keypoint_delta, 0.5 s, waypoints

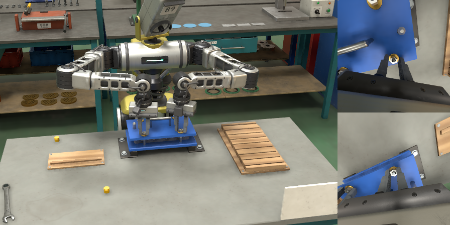R -93 894 1589, 0 100 0, -100 0 3, 16. L 55 894 1615, 0 100 0, 94 0 -33, 26. Base. Camera 1002, 0 45 89, 100 -1 0

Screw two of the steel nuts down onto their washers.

R500499500515500501485500502 L500500500500500501500500500 B500500500
